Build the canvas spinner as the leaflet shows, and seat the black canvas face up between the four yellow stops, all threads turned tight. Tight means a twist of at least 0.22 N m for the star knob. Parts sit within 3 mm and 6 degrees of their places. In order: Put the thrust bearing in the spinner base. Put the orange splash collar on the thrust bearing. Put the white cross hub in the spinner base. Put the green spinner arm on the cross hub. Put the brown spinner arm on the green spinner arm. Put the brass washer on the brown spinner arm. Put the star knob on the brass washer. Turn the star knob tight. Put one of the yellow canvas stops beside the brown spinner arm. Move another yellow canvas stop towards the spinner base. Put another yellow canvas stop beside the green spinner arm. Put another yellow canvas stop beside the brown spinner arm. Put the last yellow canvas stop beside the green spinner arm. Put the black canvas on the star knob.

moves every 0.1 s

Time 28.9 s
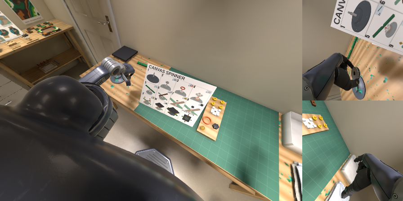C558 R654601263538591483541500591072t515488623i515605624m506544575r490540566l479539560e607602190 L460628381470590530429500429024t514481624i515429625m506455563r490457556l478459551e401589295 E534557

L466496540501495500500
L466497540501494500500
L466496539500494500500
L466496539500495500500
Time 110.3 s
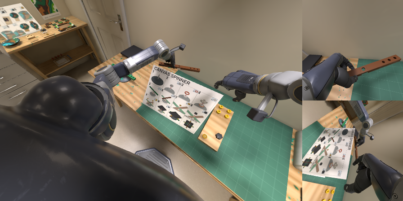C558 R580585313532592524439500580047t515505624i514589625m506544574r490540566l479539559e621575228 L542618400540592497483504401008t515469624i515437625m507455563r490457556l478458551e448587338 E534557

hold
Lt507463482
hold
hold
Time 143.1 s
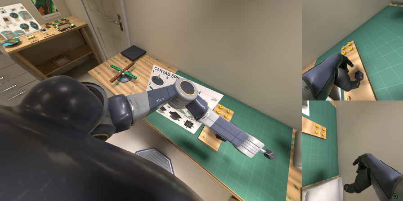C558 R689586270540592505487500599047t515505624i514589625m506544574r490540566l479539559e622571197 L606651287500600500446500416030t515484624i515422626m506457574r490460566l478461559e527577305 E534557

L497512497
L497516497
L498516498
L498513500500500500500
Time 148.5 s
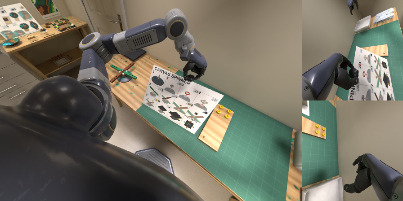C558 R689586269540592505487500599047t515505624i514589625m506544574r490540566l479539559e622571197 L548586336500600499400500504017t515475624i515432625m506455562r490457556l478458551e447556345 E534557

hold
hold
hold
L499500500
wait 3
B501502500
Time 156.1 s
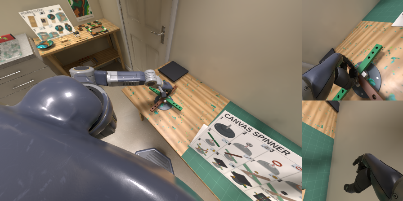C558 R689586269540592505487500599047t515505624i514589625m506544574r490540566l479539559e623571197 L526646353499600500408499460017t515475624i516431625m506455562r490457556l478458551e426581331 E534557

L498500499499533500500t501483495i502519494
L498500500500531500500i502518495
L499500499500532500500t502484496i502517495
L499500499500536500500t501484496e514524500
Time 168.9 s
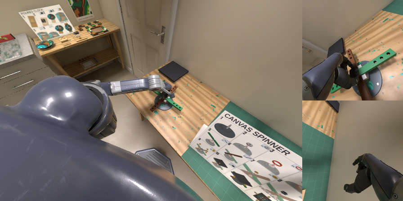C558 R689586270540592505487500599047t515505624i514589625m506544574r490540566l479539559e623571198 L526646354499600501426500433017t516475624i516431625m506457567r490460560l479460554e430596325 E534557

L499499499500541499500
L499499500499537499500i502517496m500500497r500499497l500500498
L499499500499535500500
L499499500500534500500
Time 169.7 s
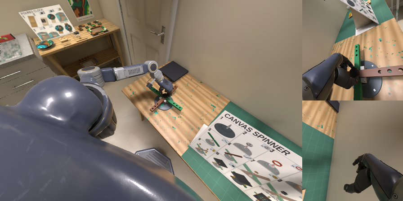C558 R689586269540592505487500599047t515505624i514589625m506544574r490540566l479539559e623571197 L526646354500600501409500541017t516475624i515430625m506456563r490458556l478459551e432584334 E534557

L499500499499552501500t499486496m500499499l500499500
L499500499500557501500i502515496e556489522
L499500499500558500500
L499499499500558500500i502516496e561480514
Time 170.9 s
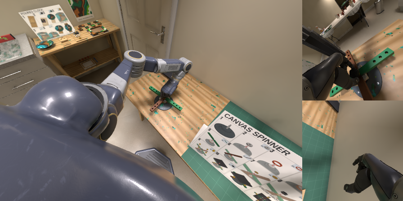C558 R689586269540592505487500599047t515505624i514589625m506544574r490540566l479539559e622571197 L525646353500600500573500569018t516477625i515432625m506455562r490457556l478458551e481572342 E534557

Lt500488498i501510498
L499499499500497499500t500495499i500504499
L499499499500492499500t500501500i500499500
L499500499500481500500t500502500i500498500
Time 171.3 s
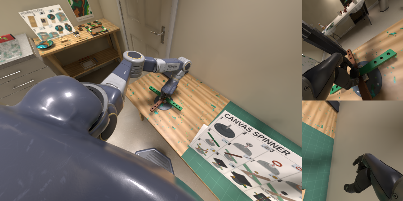C558 R689586269540592505487500599047t515505624i514589625m506544574r490540566l479539559e622571197 L525646353500600501566500575021t515478625i515430625m506455562r490457556l478458551e480572343 E534557

L499500499500469500500t500503500i500497500
L498500500500456499500t501503500i500496500e475509503
L498500500500447499500t500504500i500495500m500501505r500502503l500501503
L498499500500443500500m500501506r500502506e452512499
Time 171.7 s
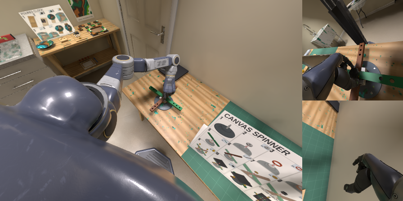C558 R689586269540592505487500599047t515505624i514589625m506544574r490540566l479539559e622571197 L525646353500600501501499600027t516482625i515425625m506456565r490458558l478459553e469577343 E534557

L499499500500442499500m500500506r500500505l501502506
L499499500500442499500m500500506r500501503e442513489
L499499500500442499500m500501505r500500502l500500503
L499499500500444499500m500501504r500500502l500500502e448508482
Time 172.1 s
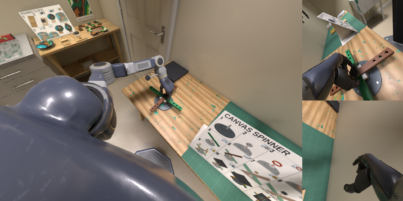C558 R689586269540592505487500599047t515505624i514589625m506544574r490540566l479539559e623571197 L526646354499600500423499564028t515483625i515424625m506456572r490459563l478460558e444582339 E534557

L499499499500446499500r500500502l500500502
L499499499500452499500m500500501r500500502e464496485
L500499499500459499500m500500501
L499500499500463499500r500500502e483496492
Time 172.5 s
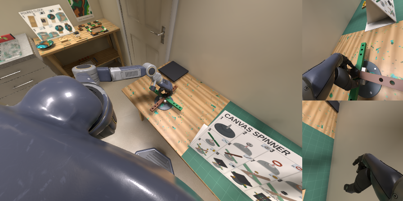C558 R689586270540592505487500599047t515505624i514589625m506544574r490540566l479539559e623571197 L526646354499600500400499500028t515483625i515424625m506457574r490459565l478461559e429581333 E534557

L499500498500464499500r500501501e488517485
L499500498500463500500e495532481
L499499500500462500500
L499499500500459500500
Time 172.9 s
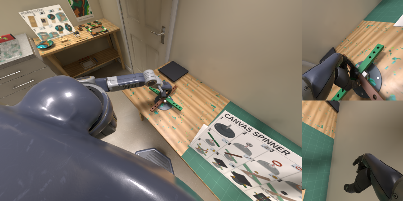C558 R689586270540592505487500599047t515505624i514589625m506544574r490540566l479539559e623571197 L526646354500600499416500446028t515483625i515424625m506457574r490460566l478461559e425591326 E534557

L499500500500453500500
L500500501501448501500
L499500501501444501500e548533497
L498500499500441501500
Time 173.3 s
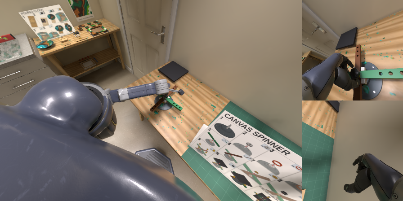C558 R689586270540592505487500599047t515505624i514589625m506544574r490540566l479539559e623571198 L526646355502600500481500402028t515483625i515424625m506457574r490460566l478461559e439607321 E534557

L498501499499441501500e560513507
L498501498500449501500
L498500498500471502500e531500505
L498500497500491502500
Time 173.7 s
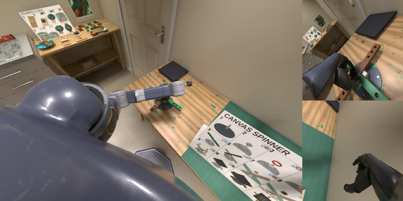C558 R689586270540592505487500599047t515505624i514589625m506544574r490540566l479539559e622571197 L525646354501600500540500408028t515483625i515424625m506457574r490460566l478461559e458611323 E534557

L497500499500499501500
hold
Lt500494500i500505500
L500499500500501500500
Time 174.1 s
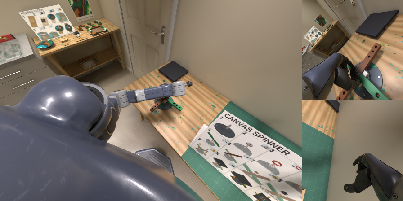C558 R689586269540592505487500599047t515505624i514589625m506544574r490540566l479539559e623571197 L525646354500600500539500408024t515481625i515426625m506457574r490460566l478461559e459611323 E534557

L500499500500502500500t500494500i500505500
L499500500500502500500t500498500i500505500
L498500500500503500500t500497499i500502500
L498500500500504500500t500491498i500507498m500500498r500500499l500500499
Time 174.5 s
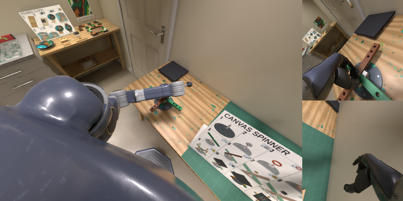C558 R689586270540592505487500599047t515505624i514589625m506544574r490540566l479539559e622571198 L525646354500600500536500407020t515478625i515430626m506457574r490460566l478461559e458611323 E534557

L498500499500508500500t501484496i502513496m500500497r500500497l501500497
L498499500500520500500t501482496i502515496m500500497
L499499500500534500500t501482496i502515496m500500497r500500497e466493500
L499499500500546499500t500483496m500500497r500500497l500500498e453485501
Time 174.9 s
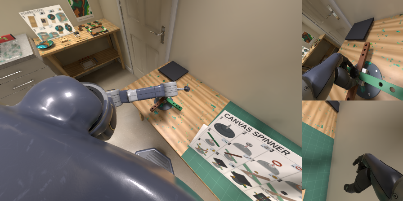C558 R689586270540592505487500599047t515505624i514589625m506544574r490540566l479539559e622571198 L525646354500600500497500400017t516476624i515431625m506457570r491460562l479461556e449610323 E534557

L499499500500555499500m500500497l500500498
L499499500500558500500m500500497r500500497l500500498e449468503
L499499499500556500500m500500497r500500497l500499498
L499500499500548499500
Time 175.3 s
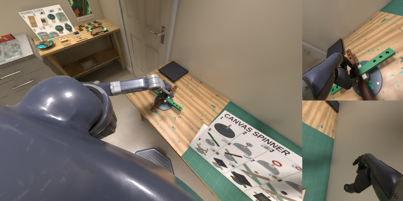C558 R689586270540592505487500599047t515505624i514589625m506544574r490540566l479539559e623571197 L526646354499600500424499435017t516476624i515431625m506456566r491460559l479460554e429597324 E534557

L498499499500541499500i502516496m500500497r499499498l500499498
L498499499499538499500
L499499500499536499500
L499499500500535499500t499485496m500499499r500499499l500499499
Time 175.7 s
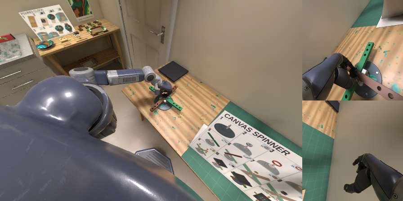C558 R689586269540592505487500599047t515505624i514589625m506544574r490540566l479539559e622571197 L525646354500600500401500487017t516475624i515430625m506456564r490459557l478459552e425582331 E534557

L499499500500534499500
L499499500500538500500
L499499500500544500500m500499499r500498499l500500499e530514510
L499500499499548500500
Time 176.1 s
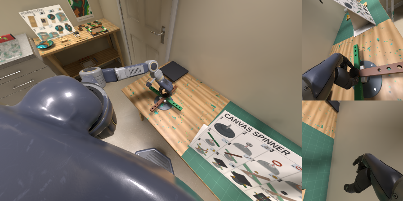C558 R689586269540592505487500599047t515505624i514589625m506544574r490540566l479539559e623571197 L526646354500600501411500546017t516475624i515430625m506455563r490458556l478458551e433585334 E534557

L499500499499553500500
L499499499500557501500e557487521
L499499499500558501500e561480519
L499500499500559500500e562479513
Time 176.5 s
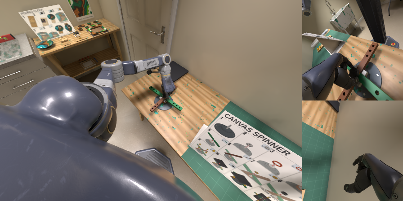C558 R689586269540592505487500599047t515505624i514589625m506544574r490540566l479539559e622571197 L525646354500600500478500597017t515475624i515430625m506455562r490457556l478458551e456581342 E534557

L498499499501559500500
L498499499501558500500e552484501
L498500499500558501500
L498499499500551501500
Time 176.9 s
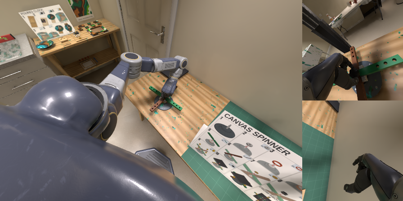C558 R689586269540592505487500599047t515505624i514589625m506544574r490540566l479539559e622571197 L525646354500600500561500579018t515476624i515431625m506455562r490457556l478458551e477574343 E534557

L498499499500528500500
L498499499500508500500
hold
L498499500501500500500
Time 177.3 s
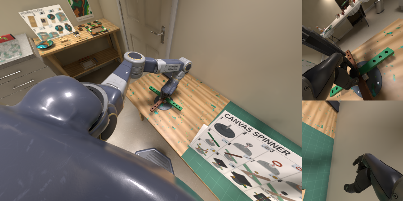C558 R689586269540592505487500599047t515505624i514589625m506544574r490540566l479539559e622571197 L525646353500600500573500569018t515476624i515431625m506455562r490457556l478458551e481573342 E534557

hold
hold
L498499499500496499500t500489498i502510498
L498499499500491499500t500497500i500502500
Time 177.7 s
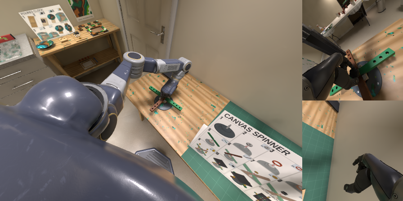C558 R689586269540592505487500599047t515505624i514589625m506544574r490540566l479539559e622571197 L525646354500600500570499572019t514477624i515431625m506455562r490457556l478458551e480573342 E534557

L498500500500482500500t500501500i500499500e495501500
L499500500500472500500t501502500i500498500
L499500500500459500500t501503500i500497500
L499500499500448499500t501505500i500496500m500500501r500501501l500500501e464512502
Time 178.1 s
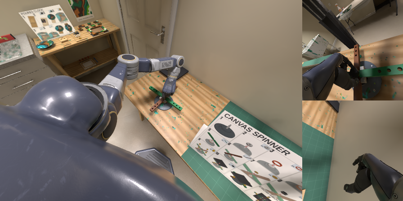C558 R689586269540592505487500599047t515505624i514589625m506544574r490540566l479539559e622571197 L525646354500600501525499597023t515480624i515428625m506455562r490457556l478458551e474576343 E534557

L499500499500443499500i500495500m500501505r500502504l501501504
L499499500500442499500i500497500m500502507l500501503e446514495
L499499500500442499500m500502508r500501506l501502505
L499499499500442499500m500500506r500501505l500500503e443514484
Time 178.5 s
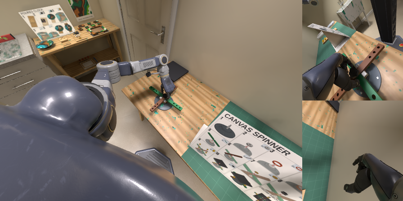C558 R689586269540592505487500599047t515505624i514589625m506544574r490540566l479539559e623571197 L526646354499600501441499581027t515483624i515424625m506457571r490459561l478460556e451582341 E534557

L500499499500443499500m500500504r500501504l500500503e446509481
L499499500500445499500r500501503l500500502
L499499500500451498500m500500502r500500502e464499484
L500499499500458498500
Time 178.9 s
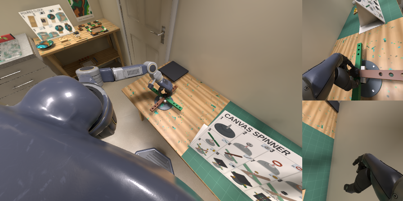C558 R689586269540592505487500599047t515505624i514589625m506544574r490540566l479539559e623571197 L526646354499600500401499515028t515483624i515424625m506457574r490460565l478460558e431583333 E534557

L499500498500462499500l501500501e483495492
L499500498500463500500e489516486
L500499499500463500500e496534480
L500499499500462500500l500501501
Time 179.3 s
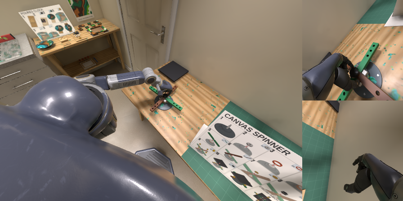C558 R689586270540592505487500599047t515505624i514589625m506544574r490540566l479539559e623571197 L526646354500600499409500459028t515483624i515424625m506457574r490460566l479460559e425589327 E534557

L499499500500458500500
L499500500500453500500
L499500500500448500500
L498500500500444501500e548533495
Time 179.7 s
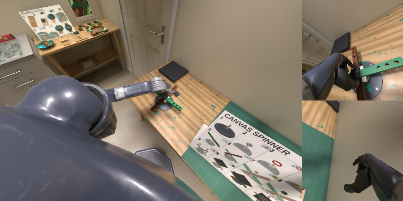C558 R689586270540592505487500599047t515505624i514589625m506544574r490540566l479539559e623571198 L526646354502600499460500408028t515483624i515424625m506457574r490460566l479461560e434606320 E534557

L498500499500442501500
L498501499500441501500e561515505
L498501498500452502500
L498501497500476502500
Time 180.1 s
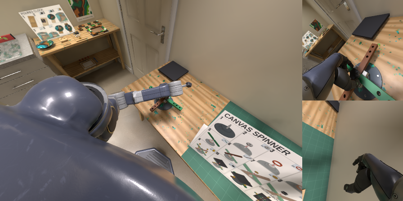C558 R689586270540592505487500599047t515505624i514589625m506544574r490540566l479539559e622571197 L525646354501600501534500406028t515483624i515424625m506457574r490460566l479461560e456613321 E534557

hold
L497500499
hold
Lt500495500i500505500
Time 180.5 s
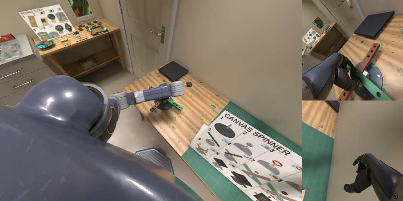C558 R689586269540592505487500599047t515505624i514589625m506544574r490540566l479539559e623571197 L525646354501600500535500406028t515483624i515424625m506457574r490460566l479461560e458613321 E534557

L500500500500501500500
L499500500500502500500t500495500i500505500
L498500499500502500500t500501500i500505500
L498500499500503500500t500497499i500503499m500500499
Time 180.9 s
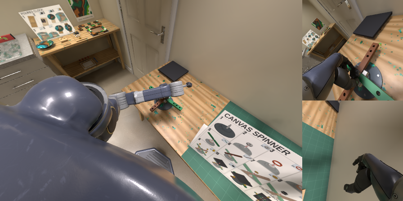C558 R689586270540592505487500599047t515505624i514589625m506544574r490540566l479539559e622571198 L525646354500600500533500405021t515480625i515430625m506457574r490460566l479461560e458613321 E534557

L499500500500504500500t501491498i501507498m500500497r500500498l500499498
L499499500500510500500t501485497i501512497r500500497l501500497
L499499500500523500500i501512497m500500497l501499497e477496499
L499499500500537499500t501485497i502513497m500500497r500500497l501499497
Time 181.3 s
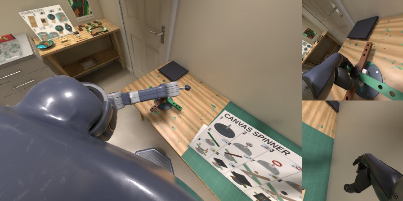C558 R689586270540592505487500599047t515505624i514589625m506544574r490540566l479539559e622571198 L525646354500600500507500400018t516477624i515432625m506456571r490460563l479460557e452613320 E534557

L499499500500548499500t500485497i502514497m500500497r500500497e452486498
L499499500500555500500t500483496i502515496m500500497l500500498
L499499499500557500500m500500497r500500497l500500498e453468506
L499500499500553499500t500484496i503516496m500500497l500500498
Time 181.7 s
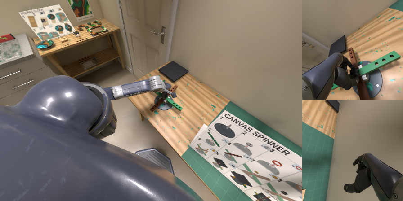C558 R689586270540592505487500599047t515505624i514589625m506544574r490540566l479539559e623571197 L526646354499600500431500427017t516476624i515431625m507456567r490460559l479460554e432603321 E534557

L498500499500545499500m500500497r500499497l500499498
L498499499499540499500
L498500499499538500500t500486497i502517495m500499498l500499498
L499500500500537500500m500499498r499499499
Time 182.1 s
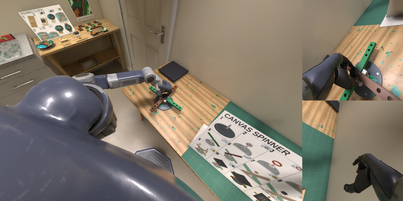C558 R689586269540592505487500599047t515505624i514589625m506544574r490540566l479539559e622571197 L525646354500600501402500480017t516475624i515431625m507456564r491459557l478459552e425588327 E534557

L499500500500537500500
L498499499499539500500
L498500499499544500500t499486497r500499499
L498500499499549500500e538498519
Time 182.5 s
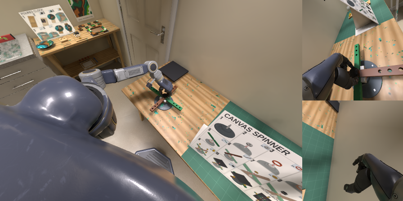C558 R689586269540592505487500599047t515505624i514589625m506544574r490540566l479539559e622571197 L526647354500600501409500542017t516475624i515430625m507455563r490458556l478459551e432587333 E534557

L498500499500554501500
L498500499500557501500e556487523
L498500499499559501500
L498500499500559501500e563484513
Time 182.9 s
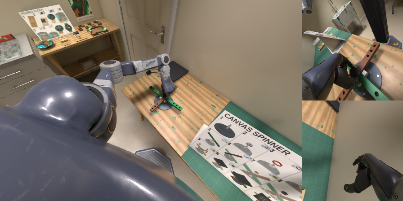C558 R689586269540592505487500599047t515505624i514589625m506544574r490540566l479539559e622571197 L525646354501600500473500596017t515475624i515430625m507455563r490458556l478459551e454582341 E534557

L498500499500559501500
L497499499500559501500e554485501
L497499499500559501500
L497500500501557501500e535487497
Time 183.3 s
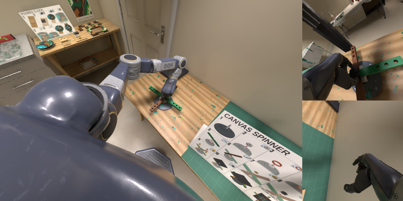C558 R689586269540592505487500599047t515505624i514589625m506544574r490540566l479539559e622571197 L525647354501600500559500581018t514476624i515431625m507455563r490458556l478459551e476576343 E534557

L498499500500538500500
L498499500500514500500
hold
L498500500500500500500
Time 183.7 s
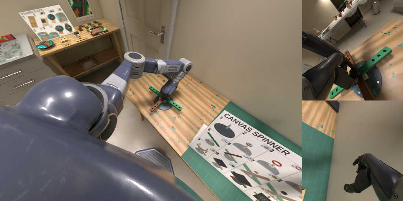C558 R689586269540592505487500599047t515505624i514589625m506544574r490540566l479539559e622571197 L525647354501600500576500565018t513476624i515432625m507455563r490458556l478459551e481573342 E534557

hold
Lt502487497i502514497r500499500
L498499500500496500500t501494499i501506499
L498499500500492500500t500501500i500499500r500501500
